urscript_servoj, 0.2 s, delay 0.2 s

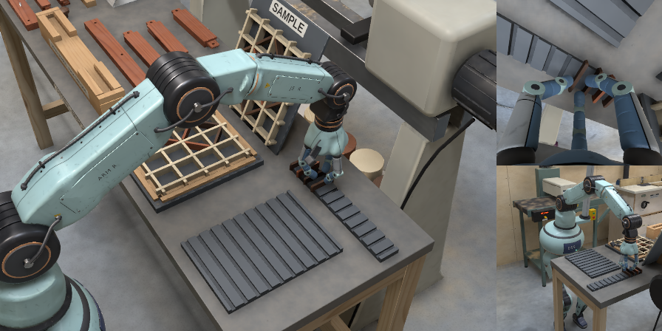R joints 2 47 61 0 64 -91, 622 -25 51, -1 -1 -100, 1 100 -1, 21, tips 0 -19 147, 16 9 147, -16 9 147. Torso joints 244. Base. Camera -65 -781 1092, 38 59 -71, 84 -55 -1
servoj([0.0368, 0.8152, 1.0622, -0.0001, 1.1108, -1.5956])
rq_move(217)
set_thumb([0.000, -0.019, 0.147])
set_index([0.016, 0.009, 0.147])
set_middle([-0.016, 0.009, 0.147])
set_torso([0.244])
set_base([0.000, 0.000, 0.0000])

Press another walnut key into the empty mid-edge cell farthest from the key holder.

servoj([0.0357, 0.8180, 1.0754, 0.0004, 1.0862, -1.5979])
set_base([0.000, 0.000, 0.0001])
